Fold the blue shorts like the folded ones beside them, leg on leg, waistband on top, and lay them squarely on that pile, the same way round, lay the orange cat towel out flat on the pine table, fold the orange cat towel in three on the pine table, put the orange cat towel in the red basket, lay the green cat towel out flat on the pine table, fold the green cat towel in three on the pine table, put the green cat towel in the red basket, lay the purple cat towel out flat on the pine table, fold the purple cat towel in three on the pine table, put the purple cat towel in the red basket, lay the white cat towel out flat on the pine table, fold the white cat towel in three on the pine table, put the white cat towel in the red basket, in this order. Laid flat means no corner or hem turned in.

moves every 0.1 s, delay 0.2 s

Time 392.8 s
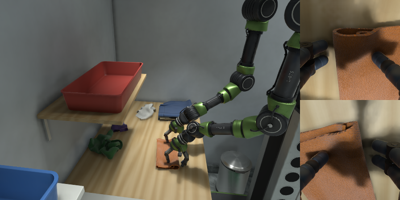C526 R537700507491600501597509478059t500461646i512538647m488538647e632603523 L536700464491600502401491513060t500539646i512462646m488462646e618603416

R516501498 L514501498
R518501497 L517501498
R520502497 L518501497t500499500
R518502497 L516501497
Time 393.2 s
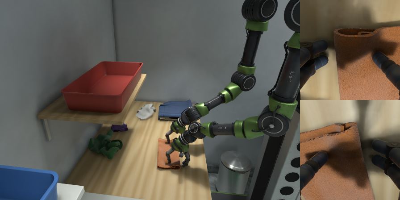C526 R540701506491600501597510477060t500460646i512538647m488538647e634603523 L538701464491600502401491513061t500540646i512462646m488462646e620603415

R514502498 L513502498
R509502499 L509502498t500498499
R505501499
Rt500502500i500502500
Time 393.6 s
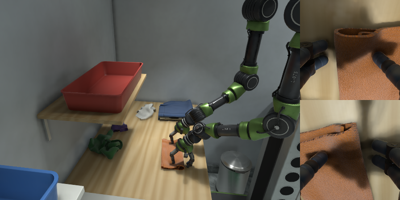C526 R546701505490600502597510477060t500460646i512537647m488538647e639603525 L544701463491600502401491513061t500540646i512462646m488462646e623603412

Lt500498500
Ri500502500
Ri500502500 Lt500498501
R505501499t500503500m500501500 L504500499
R511502499 L510501499
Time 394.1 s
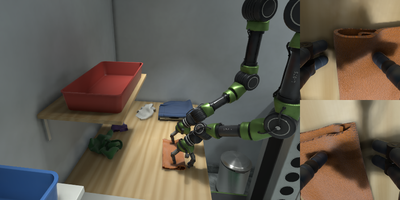C526 R547701505490600502597510478061t500460646i512538646m488538647e640603525 L545701463491600502401491513061t500540645i512462646m488462646e623603412

R520502497500500499500 L518501497t500497500
R530502496 L527502496t500497500
R537502495 L533502495
R540503495 L536502495499500499500
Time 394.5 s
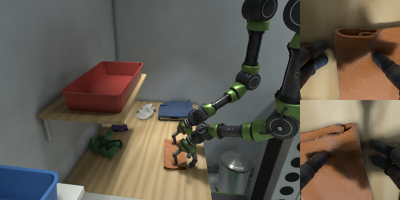C526 R551701505491600502597509478060t500460646i512538646m488537647e642603526 L548701463491600502401491513061t500540646i512462646m488462646e625603410

R540504495499500499500m500502500 L537503494
R540504495499500498500t500503499 L537503494t500497500
R540504495i500501501 L537504494
R541504495 L537504494500499498500
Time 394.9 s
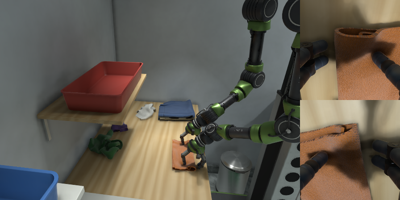C526 R565701503491600501597509478060t500461645i512538646m488537646e651602532 L561701461491600501401491513060t500539646i512462646m488463646e630602402

R541504495t500503500 L537504494
R541504495500500498500 L537504494m500497501
R539504496t500502501i500505501 L536503494
R535503496i500502500m500500501 L533503494t500496500m500499500
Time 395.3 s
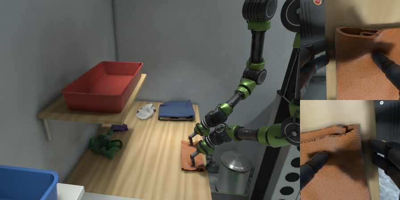C526 R576701501492600501597508478059t500461645i512536647m488538646e656600538 L572701460491600501401491513060t500540645i512463646m488463646e632601396

R530504496i500500499m500499500 L527503495
R524504497 L521504496m500501500
R517504498t500505501 L515503497t500495500
Rt500506500
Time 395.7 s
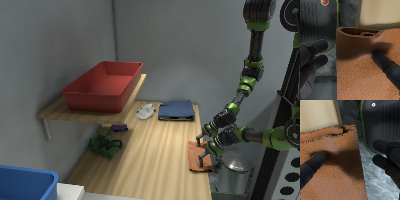C526 R587702500492600501597508478063t500459645i512539647m488539647e656598546 L582701458491600501401491513061t500540645i512462646m488461647e630600390

hold
Rt500507500
Rt500507500 Lt500494500
Rt500507500
Rt500507500
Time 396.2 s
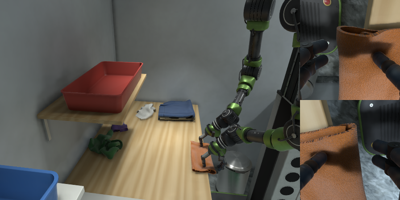C526 R590702499492600501597508478061t500460646i512538646m488538647e656597549 L584701458491600501401491513060t500539645i512462646m488462647e629599388

R503504500500500501500t500507500 L502504499500500501500
R503504500500500505500t500507500 L503504498500500505500
R504505501501500510500t500507500 L503505498501500510500
R504506501502500514500 L503506498502501515500
R503507500503500517500 L502507499502501517500
R501508499503500519500t500503500 L501508500503500519500
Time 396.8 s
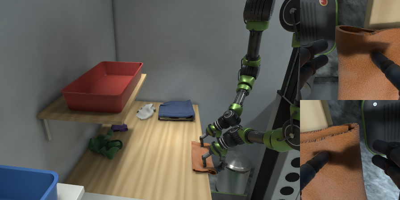C526 R591702499486599502596514478059t500462646i512538646m488538647e654597552 L585702458485599502402485512059t500538645i512462646m488462647e627599387

R500509499503500519500 L501509501503500519500t500498500
R500509499502500519500t500501500 L500509501503500519500
R499509499502500519500 L500508501503500519500t500500501
R499509499503500519500t500499500 L499508501503500519500
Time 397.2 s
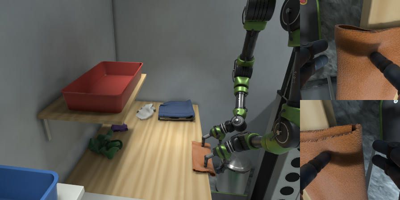C526 R591704500465593505591536478056t500465645i512538646m488538647e643598553 L585704457464593504408464512057t500536645i512462646m488462647e620600390

R498508499503500518500t500498500 L499508501503500518500t500501501
R498507499502500515500t500497500 L498507501503500516500t500502500
R498506500502500512500 L498505501502500512500
R499504500501500509500t500498500 L499504501501500508500
